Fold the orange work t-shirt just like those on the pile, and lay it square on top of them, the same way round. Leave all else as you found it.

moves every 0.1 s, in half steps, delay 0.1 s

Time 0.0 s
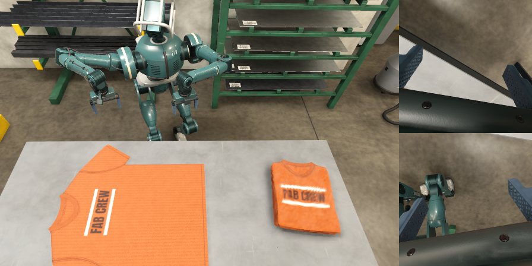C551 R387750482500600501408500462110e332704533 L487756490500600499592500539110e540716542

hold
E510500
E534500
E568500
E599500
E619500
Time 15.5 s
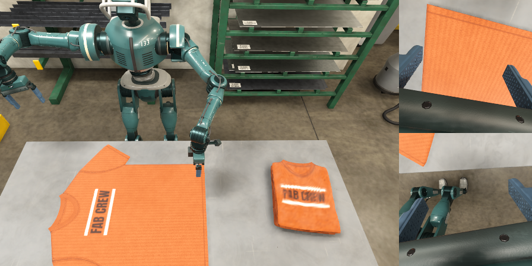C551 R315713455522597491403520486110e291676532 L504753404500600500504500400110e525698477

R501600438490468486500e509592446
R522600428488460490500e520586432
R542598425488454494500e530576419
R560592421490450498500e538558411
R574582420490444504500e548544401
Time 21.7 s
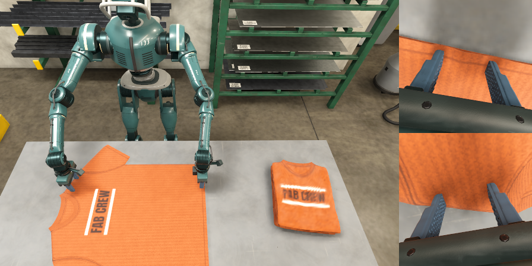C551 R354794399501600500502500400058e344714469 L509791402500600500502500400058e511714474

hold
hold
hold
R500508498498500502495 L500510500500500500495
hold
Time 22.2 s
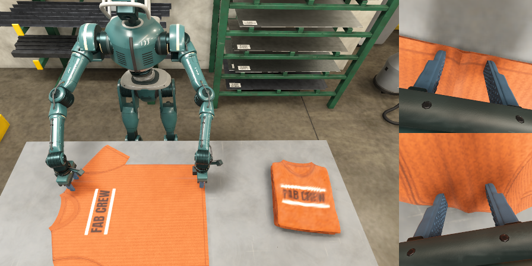C551 R354794399501600500502500400053e344714469 L509791402500600500502499400053e512714474

R498508500500500500500
L500508500
R498508500500500500495 L500508502500500500495
hold
hold
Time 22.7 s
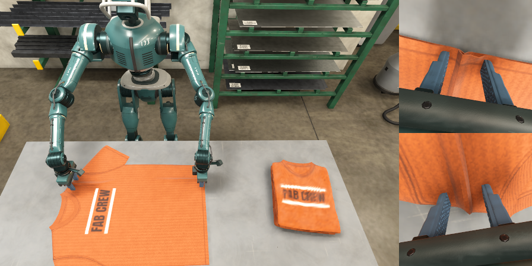C551 R354794399501600500502500400043e344714469 L509791402500600499502499400043e512714474

hold
R498510500500500502495 L500510500502500500495
hold
L500508500
hold
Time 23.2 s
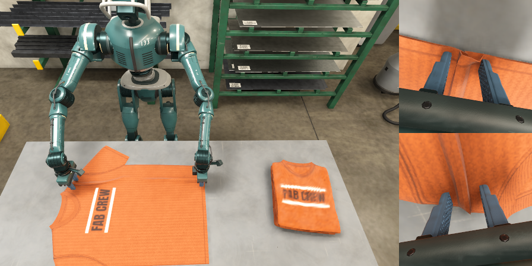C551 R354794399500600500502500400038e345714469 L509791402501600500502500400038e511714474

R498508500498500500495 L500508502500500502495
hold
R498508500 L500510502
hold
R498508500500500500494 L500508502500500500494
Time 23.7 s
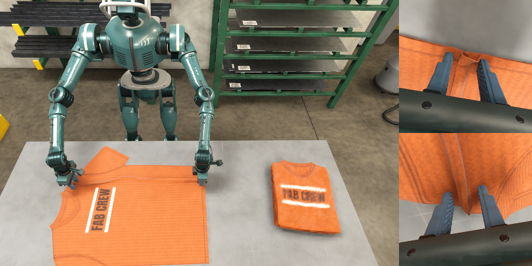C551 R354794399501600499502499400034e344714469 L509791402500600500502500400034e512714474

hold
R500510500
L500510500
R498508500500500502495 L500510500502500500496
hold
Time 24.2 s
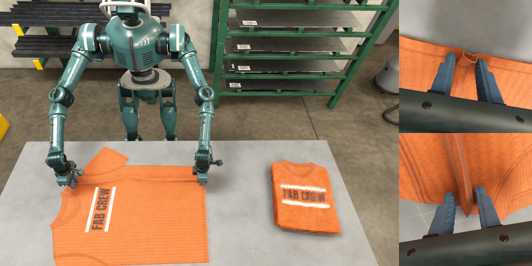C551 R354794399501600499502499400028e344714469 L509791402500600499502499400028e512714474

L500508502
hold
R498510500500500500495 L500508502500500500494
R498508500 L500510502
hold
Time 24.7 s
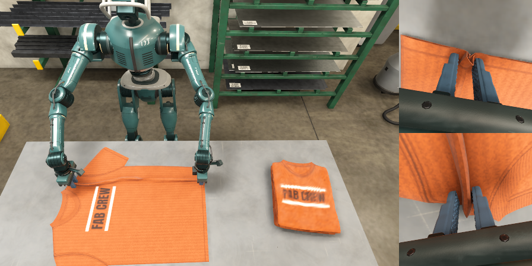C551 R354794398500600499502499400019e344714469 L509791402500600500502500400020e512714474

hold
R500510500500500500495 L502508502502498500494
hold
R498508502 L500508502500500500500
hold
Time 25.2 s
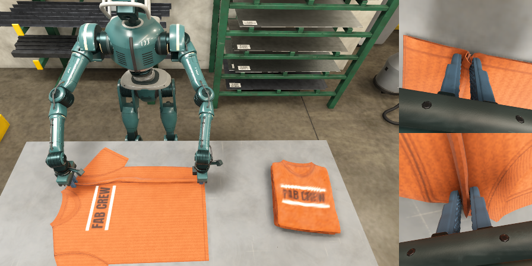C551 R354794398501600499502499400014e344714469 L509791402500600500502500400013e511714474

R498508502502500502496 L502510502502500500496
hold
R500510500 L500508502
L500508502500500500500
R498508500500500500496 L500508502500500500497
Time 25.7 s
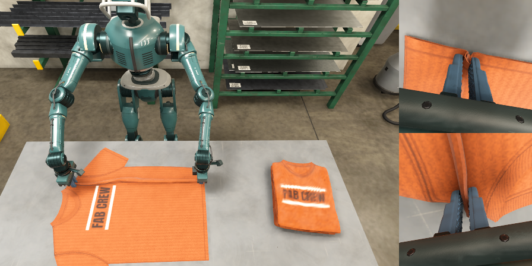C551 R354794398501600500502500400010e345714469 L509791402500600500502500400010e511714474

hold
R498508502 L502510502
hold
hold
R498510502500500500490 L502508502
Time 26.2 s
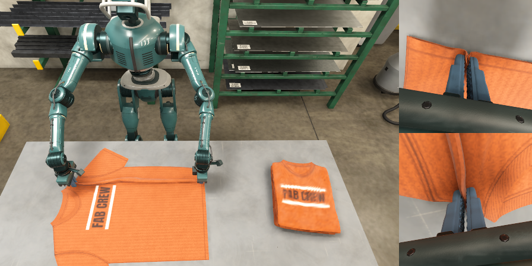C551 R354794398501600499502499400005e344714469 L509791402500600499502499400006e512714474

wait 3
R498508502
L500510502
hold
hold
L502508502
hold
R498510502
hold
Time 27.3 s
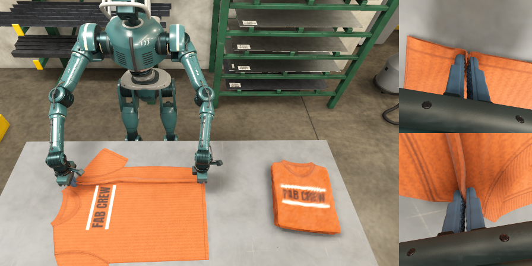C551 R354794398501600499502499400004e344714469 L509791402500600499502499400006e512714474

R498508502
R498508502502500502500 L500510502
hold
hold
L502508502
hold
R498510502
hold
R498508502
L500510502
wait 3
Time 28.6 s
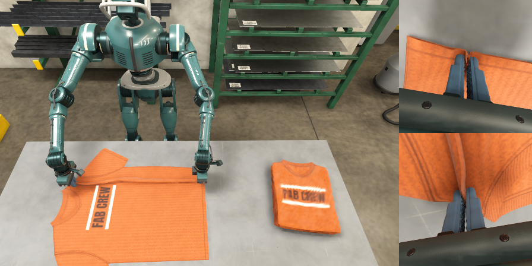C551 R354794398501600499502499400004e344714469 L509791402500600499502499400006e512714474

R498510502 L502508502
hold
hold
R498508502
hold
L502510502
hold
hold
R498510502 L500508502
hold
hold
R498508502 L502510502
hold
hold
L502508502
R498510502
hold
hold
R498508502 L500510502
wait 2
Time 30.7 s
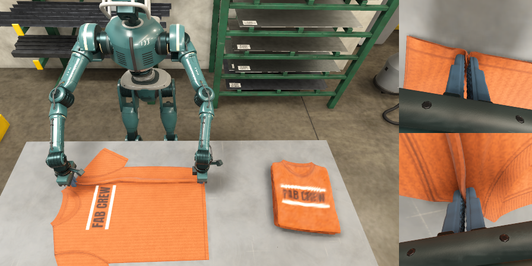C551 R354794398501600499502499400004e345714469 L509791402500600499502499400006e512714474

hold
R498510502 L502508502
hold
hold
R498508502
L502510502
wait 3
R498506504 L502506502
R498502504502502502500 L502502504
R498494506 L502496504
R498486506 L502488502502498500500
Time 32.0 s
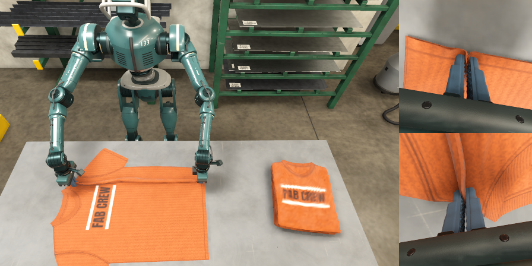C551 R354794398500600500502500400004e344714469 L509791402500600500502500400006e512714475

R498478504502500500500 L500476500
R498468502 L498468500
R500458502 L500460502
R500450504 L500450502
R500446504 L500444502
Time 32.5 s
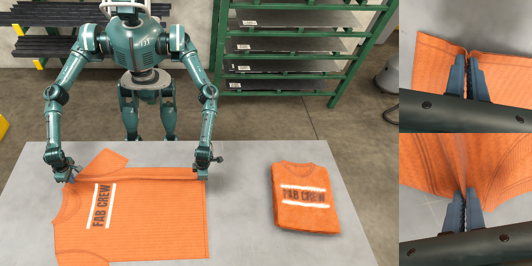C551 R354787399500600500502500400004e339712470 L509784403500600500503500400005e517712476

R500446504 L500444500
R500448502 L502448500
R500454502 L500454500
R500466502 L500466502
R500476500 L500476500
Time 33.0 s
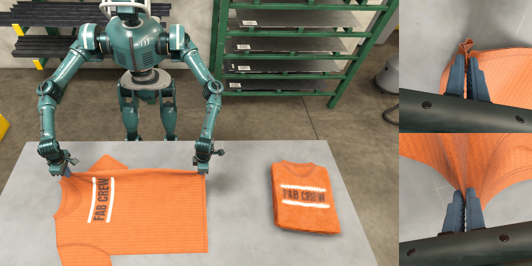C551 R354772399500600500502500400004e333707471 L509769403500600500503500400005e522706477

hold
R500498500 L500498500
hold
hold
hold
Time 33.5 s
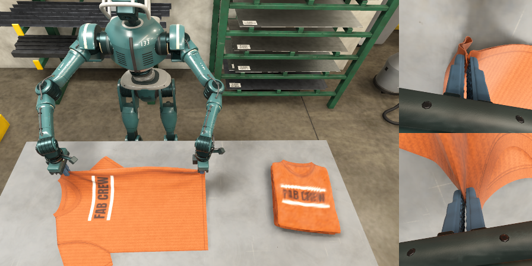C551 R354770399500600500501500400004e332706471 L509767403500600500503500400005e523705477

hold
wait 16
R500494500 L500494500
R498486500 L502486500
R498476500 L502476500
R496472502500498500500 L502470500500502500500
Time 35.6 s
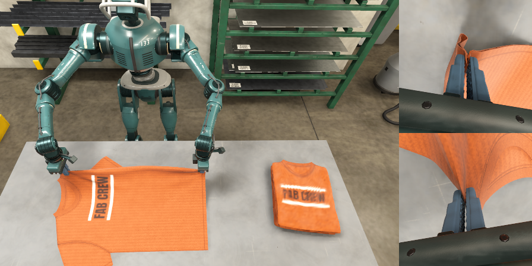C551 R353768399500600500501500400004e332705471 L509765403500600500503500400005e523705477

R496468502 L502468500
R496470500 L502470500
R498476500 L502476500
R498484500 L502482500
R498490500
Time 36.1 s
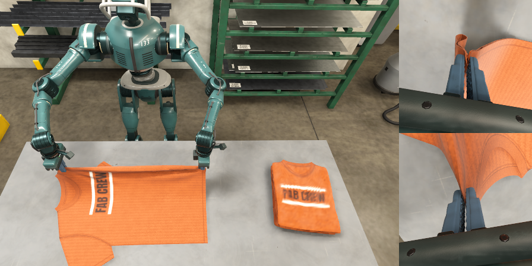C551 R353761399500600500502500400004e330702471 L510758403500600500502500400005e525702477

R500496500 L500498500
hold
hold
hold
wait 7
R500494502498500500500 L500492500498500500500e508490504
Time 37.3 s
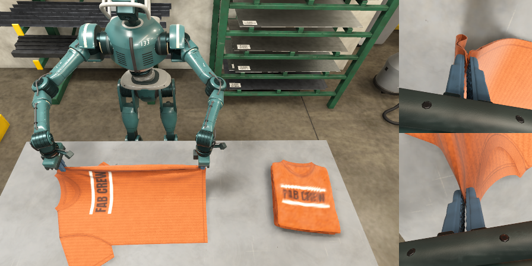C551 R353760399500600500502500400004e330702471 L510757403500600500502500400005e525701477

R500486502e490488504 L500484502
R498474504498500500500 L502472504498500498500
R498462506498500500500 L500464504498500500500
R498454508498500500500 L500452504496500500500
R500446508498500500500 L500446508
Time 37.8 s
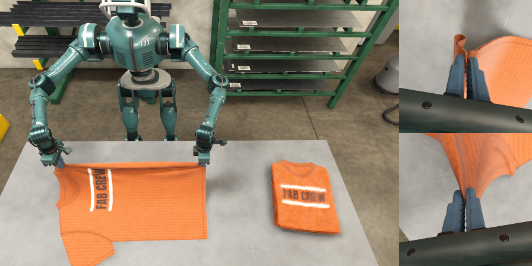C551 R353754400500600498503498400004e327699472 L510750404500600498502498400005e527698478

R500440510 L500440508498500500500
R500438510498500500500 L500438510498498500500
R500438512498500500500 L500436510
R500438514498500500500 L500438510498500500500
R500442514498500500500 L500442512
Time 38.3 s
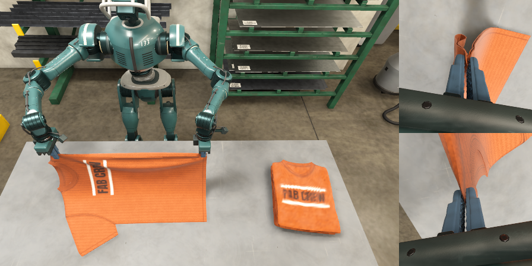C551 R353739402500600496503496400004e324694473 L510736406500600496503496400005e531693480

R500446514498500500500 L502446514498500500500
R500450516496500500500 L500448516496500500500
R499450522494500500500 L498450520492500500500
R497450530492500500500e471480521 L499448528492500500500e526478521
R499448536492500500500 L499446534492500500500
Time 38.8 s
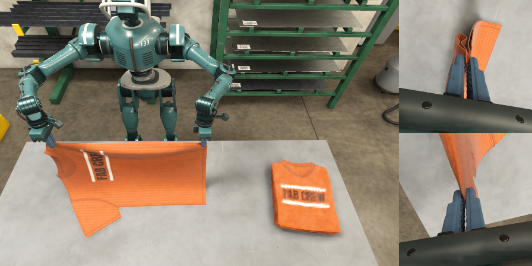C551 R353723407500600491502491400004e320689476 L509720411500600491502491400005e534688482

R499446542492500500500 L499444540492500500500
R499446544494500500500 L499444544492500500500
R497446546494500500500e473480527 L499446546494500500500
R497450548494500500500e471472531 L497448546494500500500e525470533
R499454546492500500500e471472533 L497452544492500500500e523474531
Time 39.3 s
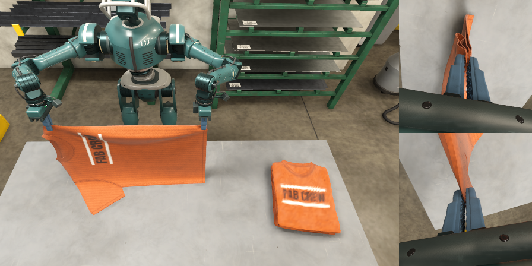C551 R352709418500599484503484401004e312684483 L509705422501599484502484401005e542683490

R499460544492500500500 L499456542492500500500e521484531
R499464536494500500500 L499464536494500500500
R499470530494500500500 L499470528494500500500
R500478520492500500500 L500478520492500500500
R500486514492500500500 L500486512492500500500
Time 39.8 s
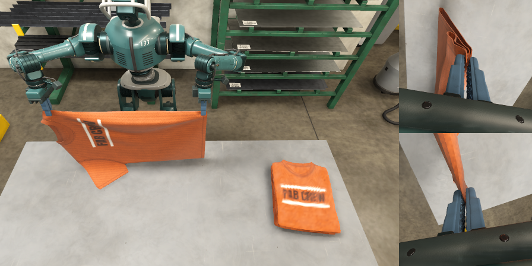C551 R352699427500597478503478403004e306680490 L509696431501597477502477403005e547679497

L500492506
hold
hold
hold
hold
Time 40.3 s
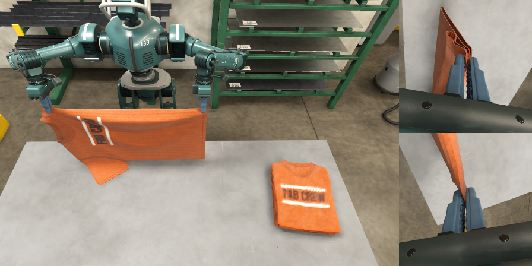C551 R352697429500597474502474403004e305679491 L509694433501597474502474403005e548679499

hold
hold
hold
hold
hold
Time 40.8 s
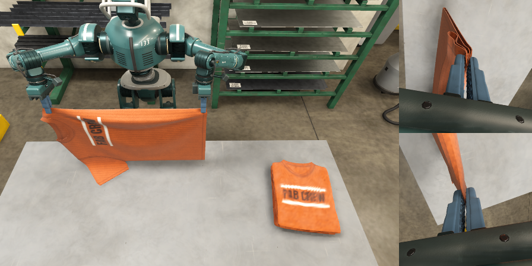C551 R352697429500597474502474403004e305679491 L509694433501597474502474403005e548679499

hold
hold
hold
hold
B500503500
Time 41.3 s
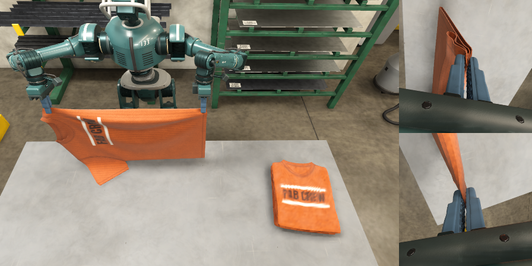C551 R352697429500597474502474403004e305679491 L509694433501597474502474403005e548679499

B500508500
B500515500
R502498500 B500521500
B500526500
B499530500
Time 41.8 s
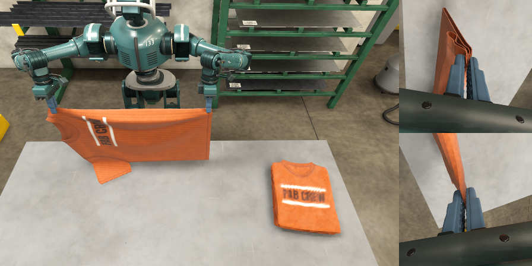C551 R359698429501597474502474403004e311679491 L516694433501597474502474403005e554679499

B499533500
B500535500
B500535500
B500534500
B500531500
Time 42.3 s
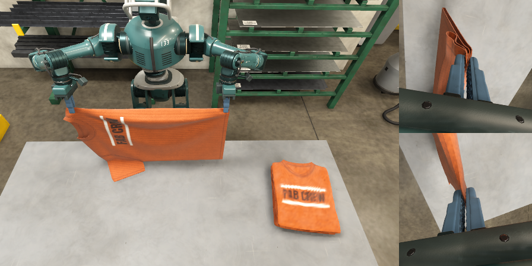C551 R377697430500597474502474403004e328679492 L534694434501597474502474403005e571679500

B500527500
B500523500
B500517500
B500511500
hold
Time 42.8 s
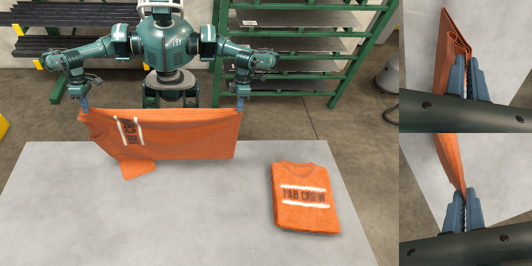C551 R390697430500597474503474403004e342679493 L547694434501597474502474403005e585679500

hold
hold
B500501500
hold
hold
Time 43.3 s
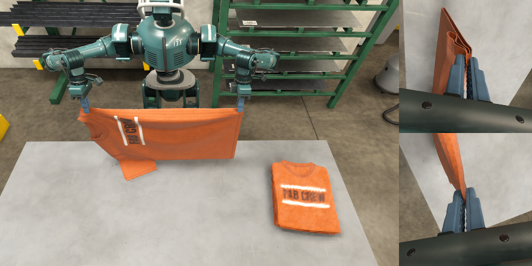C551 R390697430501597474502474403004e343679493 L547694434501597474502474403005e586679500

R500500500
hold
hold
hold
hold
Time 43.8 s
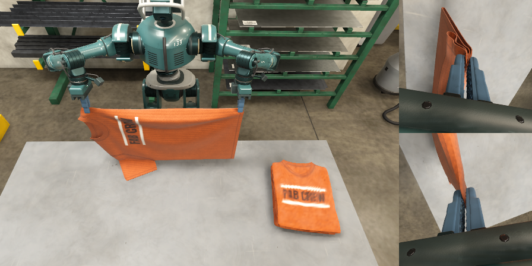C551 R390697430500597474502474403004e343679493 L547694434501597474502474403005e587679500

hold
hold
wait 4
R500492506496500500500 L500492506496500500500
R500484514492500500500 L500484514492500500500
R499474526490500500500 L499472526490500500500
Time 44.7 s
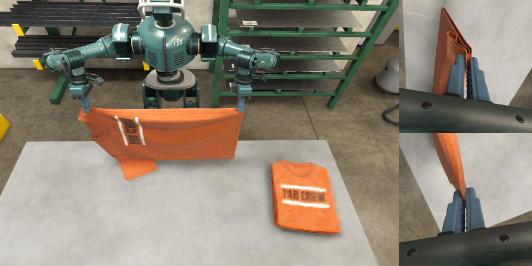C551 R390697430500597474502474403004e343679493 L547694434501597474502474403005e587679501

R499464538490500500500 L499464538490500500500
R497456546492500500500 L499456546492500500500
R497454552492500500500e481476536 L499452552492500500500e515476534
R499456556492500498500e481476540 L497454558492500500500e515476536
R499460560492500498500 L497458560490500500500e513486534
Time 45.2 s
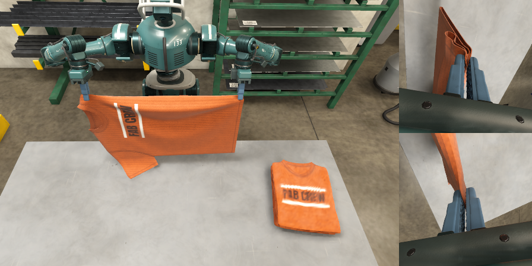C551 R390687441501594465502465406004e339676500 L547684444501594465502465406005e590675508

R497470556492500500500 L497466556490500500500e511494530
R497478552492500500500 L499476552492500500500e513496534
R499486552492500500500 L499486554494500500500
R499492554492500500500 L499492556494500500500
R497496558494500500500 L497494558494500500500
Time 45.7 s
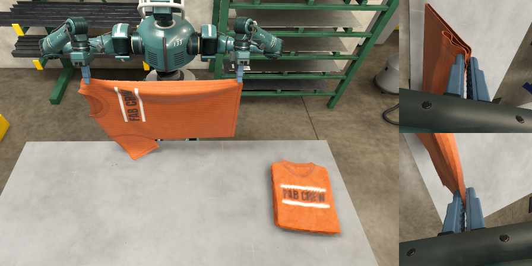C551 R389679455502590457502457410004e335674509 L546676460502590457502457410005e594673517

R497498560496500500500 L497494560494500500500
R499498560494500500500 L497496560494500500500
R499498558494500500500 L499498558494500500500
R499498554494500500500 L499498554494500500500
R497500546494500500500 L499496546494500500500
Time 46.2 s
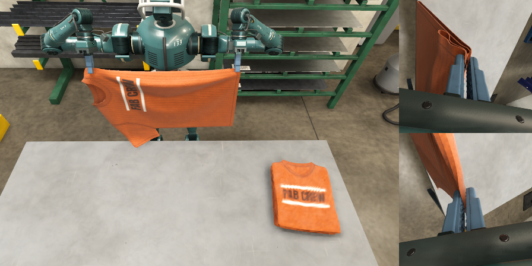C551 R389678471502587451502451413004e331676519 L545675475502587451502451413005e597675528

R497500532494500500500 L499498532496500500500
R500498520496500500500 L500498520496500500500
hold
R500500502
L500500500
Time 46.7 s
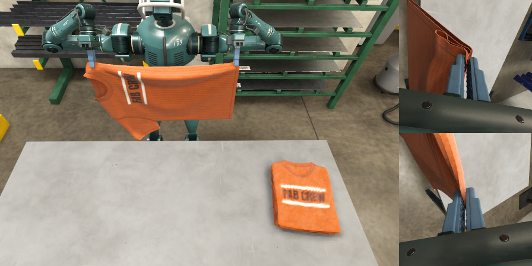C551 R388678479502585447502447415004e330677525 L545674483502585447502447415005e598677533

hold
hold
hold
hold
R498498500
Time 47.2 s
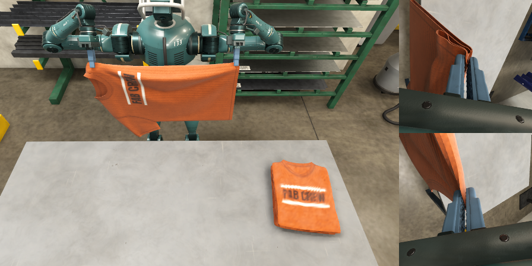C551 R388678479502585447502447415004e330677525 L545674483502585447502447415005e598677533

hold
R498498500498500500500
hold
hold
hold
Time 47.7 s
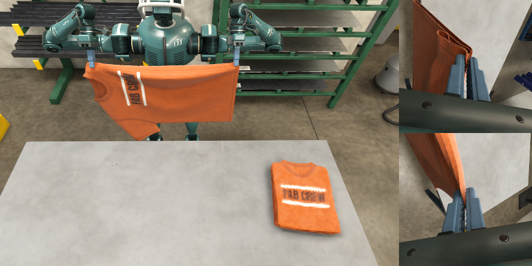C551 R388678479502585447502447415004e330677526 L545674483502585447502447415005e598677533

hold
hold
hold
hold
hold
